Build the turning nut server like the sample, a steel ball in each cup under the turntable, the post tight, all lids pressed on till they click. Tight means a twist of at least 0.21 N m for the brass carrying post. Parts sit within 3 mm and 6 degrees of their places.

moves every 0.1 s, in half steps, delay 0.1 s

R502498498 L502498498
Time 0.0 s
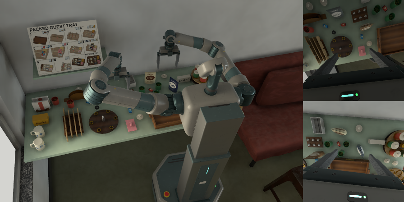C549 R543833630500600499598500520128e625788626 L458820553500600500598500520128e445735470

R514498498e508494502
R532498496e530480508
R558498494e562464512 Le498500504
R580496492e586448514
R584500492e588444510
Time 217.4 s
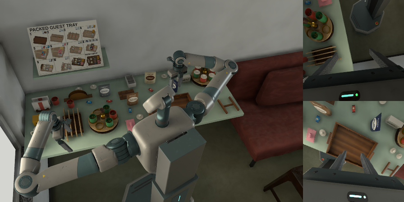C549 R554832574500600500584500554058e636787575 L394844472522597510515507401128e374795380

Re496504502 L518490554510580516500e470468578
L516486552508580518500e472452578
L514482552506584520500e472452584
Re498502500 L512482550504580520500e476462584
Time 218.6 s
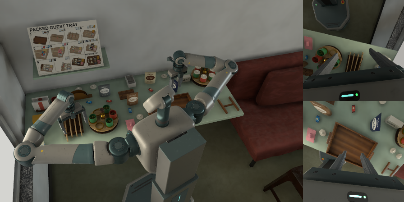C549 R554832574500600500584500554058e636787575 L398838491502600500419502441128e365785413

L500494504500510504500
hold
hold
hold
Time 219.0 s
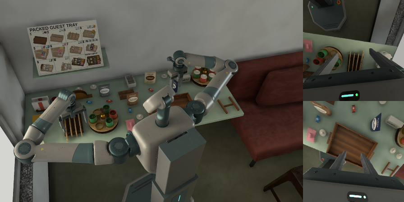C549 R554832574500600500584500554058e636787575 L398837492500600500416500446128e365784415

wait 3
L502496496
hold
L502496496
hold
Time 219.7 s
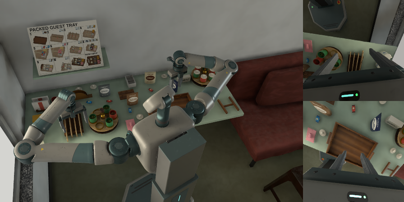C549 R554832574500600500584500554058e636787575 L398837492500600500416500446128e365784415

hold
L492498522506500504500
L480498548512500508500
L466500584518500512500
L457502610524500516460
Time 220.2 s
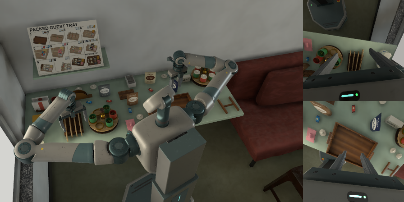C549 R554832574500600500584500554058e636787575 L397837495498600503416500446128e365784417

L449504628528500518460e498504562
L445504636532500520460e500502562
L443506638532500522471
L443506638534500522500
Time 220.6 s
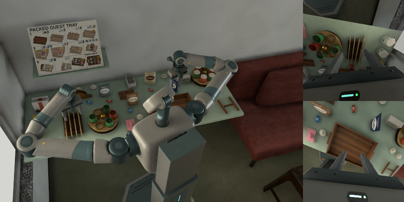C549 R554832574500600500584500554058e636787575 L389837515490598516416500446086e365785426

L445512638534500522500
L443516638534500522500
L445522636532500522500
L445528634532500522500
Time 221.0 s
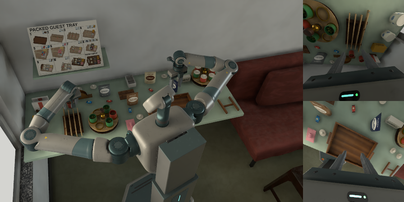C549 R554832574500600500584500554058e636787575 L380839538479592534416500446066e365788436

L447538630532500522500
L449550626532500522500e512546560
L453566616530500520500e514558556
L459582604526502518500e516564552
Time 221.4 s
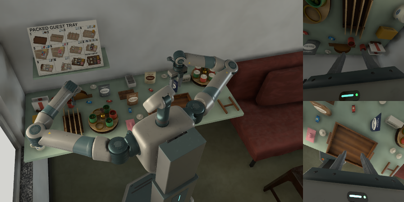C549 R554832574500600500584500554058e636787575 L371846561469582549416500445066e367794447

L468598578520502514500
L478604552514502510500
L488588526510500506500
L496560510
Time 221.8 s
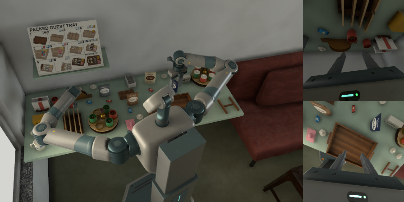C549 R554832574500600500584500554058e636787575 L365861576463573558416500446066e370805455

L500532500
L500514498
hold
hold
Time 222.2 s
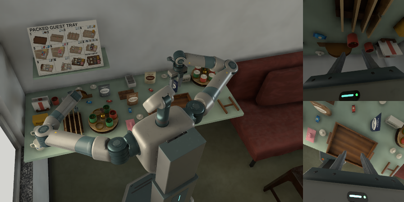C549 R554832574500600500584500554058e636787575 L365869578462571560416500446066e371810455

hold
hold
L500508496500508500500
L498518496500514500500
L496532494500520500500
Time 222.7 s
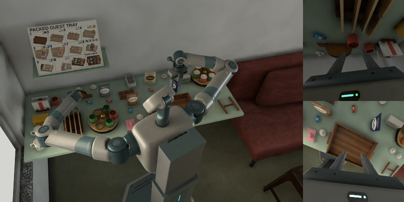C549 R554832574500600500584500554058e636787575 L365870578462571560415500447066e371810455

L496538496500520500500
L498544498500516500500
L502546498
L502538498
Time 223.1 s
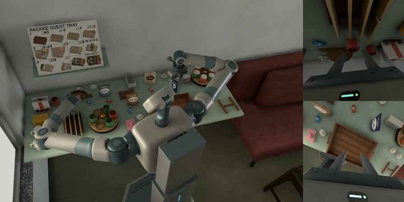C549 R554832574500600500584500554058e636787575 L364876578469571564410500456066e370812452

L502522498
hold
hold
hold
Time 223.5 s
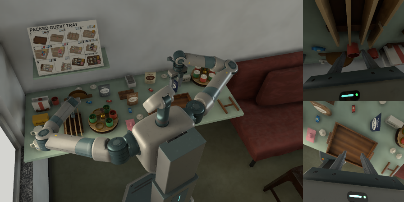C549 R554832574500600500584500554058e636787575 L364881578470571564409500458066e371814452

L500500498500500500476
hold
hold
hold
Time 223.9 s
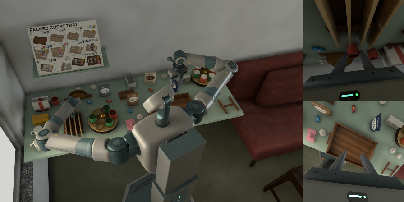C549 R554832574500600500584500554058e636787575 L364881578470571564409500458049e371814452

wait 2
L502478498500498500490
L506454496500496500500
L520420490502482500500
L540402480500464500500
L564402470500440500500
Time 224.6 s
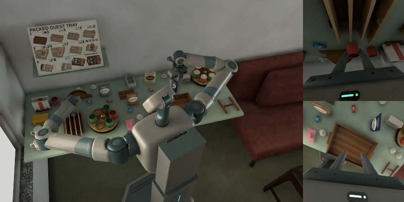C549 R554832574500600500584500554058e636787575 L366874577467571562412500453049e370811453

L582414462500422500500
L596434453500408500500
L602450447500400502500
L608464443498396502500e587492666
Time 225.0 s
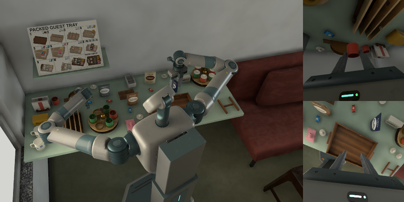C549 R554832574500600500584500554058e636787575 L377861571447571547434501424049e374809464

L612474443498396502500e595454665
L612480445498400502500e601398659
L606486445498402502500e603370641
Re498500502 L602490445498402502500e609374621
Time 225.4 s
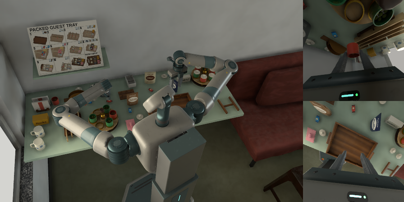C549 R554832574500600500584500554058e636787575 L397857561430571505494500400049e392798496

L600498445500402500500e607402599
Re498500500 L588514454500418500500e588446576
L566530466500438500500e566474550
L540534480500464498500e542494532
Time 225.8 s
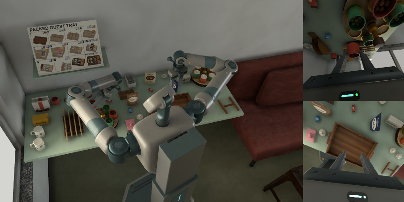C549 R555832574500600500584500554058e636787575 L411857554435570472540500408049e405786508

L518530488e526498520
L506522494e516496512
L500520496e514494510
L500516498e514494510
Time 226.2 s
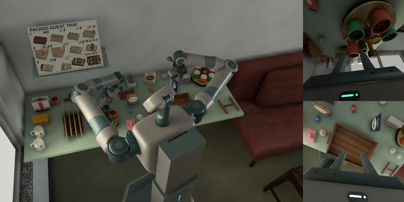C549 R554832574500600500584500554058e636786575 L416863551440571462554499416049e411785512

L500516498e514496510
L500512498e514494510
L500508498e514488508
L500502498502500500500e510490506
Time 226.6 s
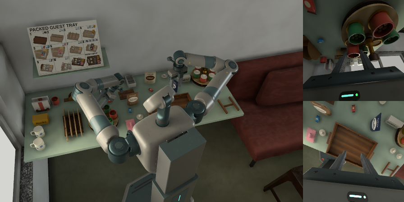C549 R554832574500600500584500554058e636787575 L416866551441571462554499416049e412783513

Le506496504
hold
hold
hold
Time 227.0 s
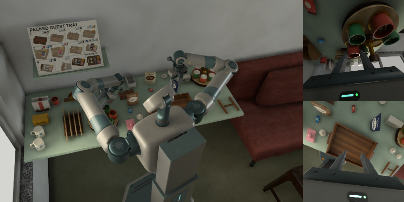C549 R554832574500600500584500554058e636786575 L417866552440571462554500416049e413782513

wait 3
L498502496
L496506496
L494510496
L494512496
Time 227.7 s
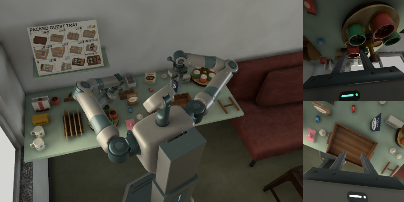C549 R554832574500600500584500554058e636786575 L416867551441571462554500416049e413782513

L496512498
L498512498
L500512498
L500512498
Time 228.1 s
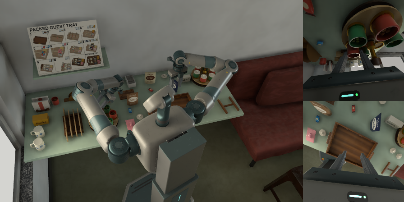C549 R554832574500600500584500554058e636786575 L416870551441571462554500416049e413784513

L500512498
L500512496
L500510496
L500498498
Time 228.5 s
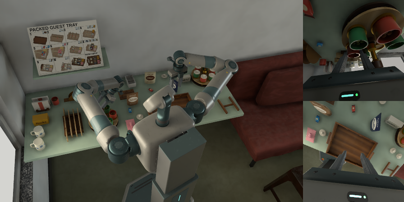C549 R554832574500600500584500554058e636786575 L415872551440571462554500416049e413785514

L500498498
hold
hold
hold
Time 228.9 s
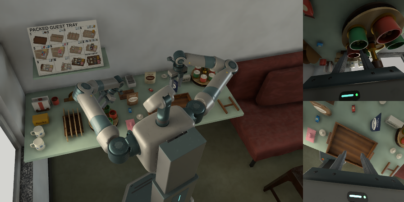C549 R554832574500600500584500554058e636786575 L416872552440571462554500416049e413785514

hold
hold
L500498496500500500514
L500498496500500500509
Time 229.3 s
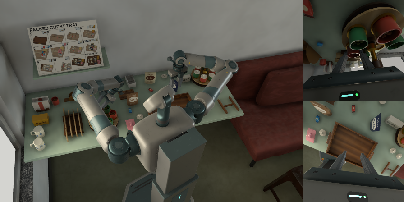C549 R554832574500600500584500554058e636786575 L416872551440571462554500416062e413785514

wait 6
L498498498
hold
hold
L500476498e508478504
L496452498e510446500
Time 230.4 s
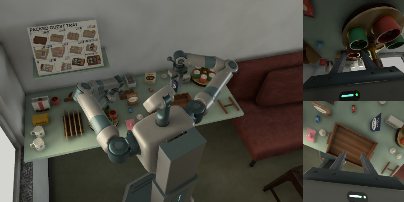C549 R554832574500600500584500554058e636786575 L415871551440571462554500416058e413785514

L484428504502504500500e502432492
L464426510502510498500e490434482
L432444522502522496500
L402470531502530494509
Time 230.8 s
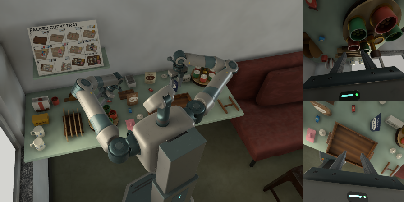C549 R555832574500600500584500554058e636786575 L412861553439571465551500414058e412773511

L384504539504536494500
L376528543504540496500
L376544545504542498500
L376548545504542500500
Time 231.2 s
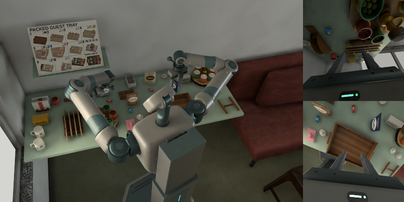C549 R554832574500600500584500554058e636786575 L396861559437574476535500406067e405773506

L376540545504542502500e450542460
L374530545504542504500
L374520545502542506500
L374512545502542508500e458538460
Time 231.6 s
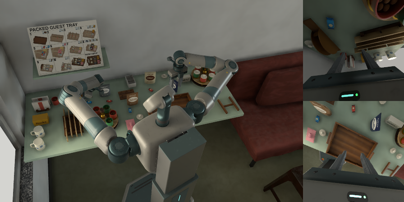C549 R554832574500600500584500554058e636787575 L375868567433574493512501401067e397779500

L378508545502542510500e460544462
L378504545502542510500
L378496545502540512500
L382486543502538514500
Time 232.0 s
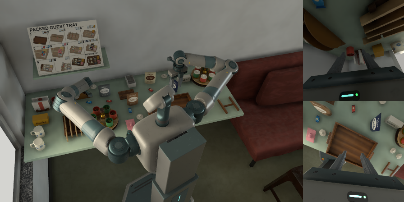C549 R554832574500600500584500554058e636786575 L355870575430571509488501401067e390784493

L400480537502532514500
L422480526502526512500e482526476
L454494516
L478508506502508504500
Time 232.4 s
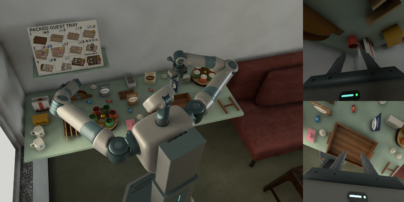C549 R554832574500600500584500554058e636786575 L337867582428566523470500405067e386787489

L494514502
L500512498
hold
hold
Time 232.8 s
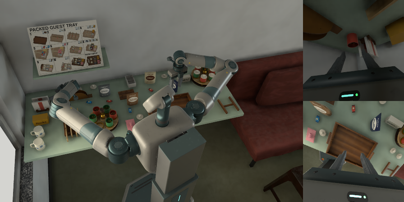C549 R554832574500600500584500554058e636787575 L334869583428564526466500406067e385790488

hold
L498512496
L496526494
L496542494
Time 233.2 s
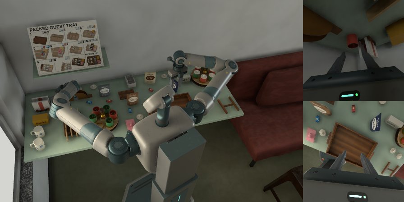C549 R554832574500600500584500554058e636787575 L334870583428564526466500406067e385791488

L498546494
L502544496
L502536498
L500524498
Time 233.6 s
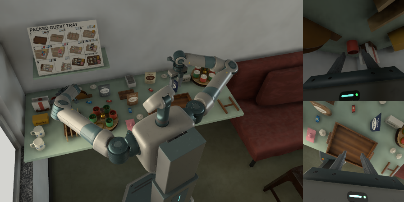C549 R554832574500600500584500554058e636787575 L334878583428564526466500406067e386796489

L500514498
L500504498
hold
hold
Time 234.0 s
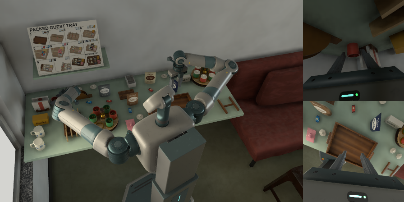C549 R554832574500600500584500554058e636787575 L334881583428564526466500406067e387798489

L500498496500500500475
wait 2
L500498498
hold
L500498498502500500491
hold
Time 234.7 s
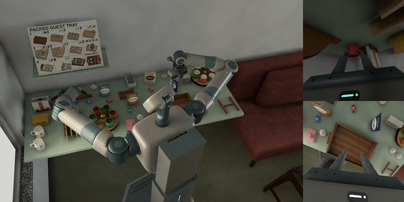C549 R554832574500600500584500554058e636787575 L334881583428564526466500406048e387798489

hold
hold
L502476496
L506454494
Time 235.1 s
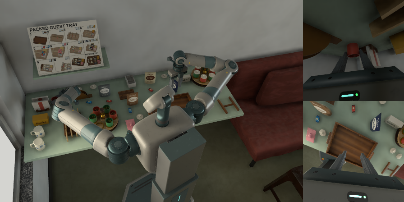C549 R554832574500600500584500554058e636787575 L334881583428564526466500406048e387798489

L516430488
L528424478500498500500
L550438464500496500500e488448484
L572452452498494500500
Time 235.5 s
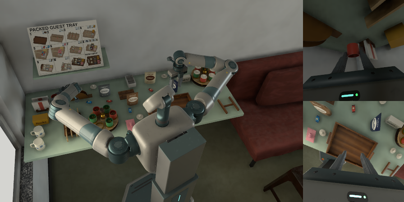C549 R554832574500600500584500554058e636787575 L337870581428564526466501406048e384792486

L588452442498492500500
L596438435498490498500
L600430431500490498500
L604430427500490498500
